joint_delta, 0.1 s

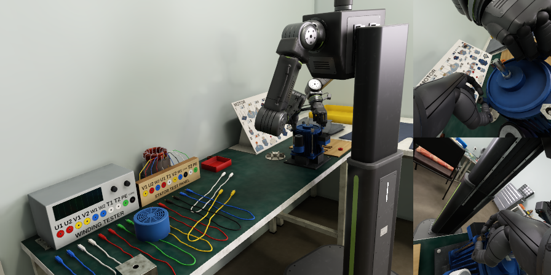R joints 66 45 -116 118 100 -50 -88, 217 -104 168, -8 6 -100, -83 55 10, 9, tips 15 24 91, 15 55 92, 5 36 62, -8 33 53, -18 34 48. L joints -1 31 -60 128 -10 -63 37, 292 9 167, 8 -6 -99, -83 54 -10, 10, tips 15 -24 91, 17 -56 93, 5 -37 55, -8 -34 49, -18 -34 45. Torso joints 870. Base. Camera -779 1151 627, 81 -50 -29, -55 -83 -8

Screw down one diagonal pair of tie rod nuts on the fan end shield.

R524425488464531400396501t500500500i500500500m500500499r500500502l500500500 L410412541489334420596499t500500500i499502499m500500506r500501504l500502504 B500500500
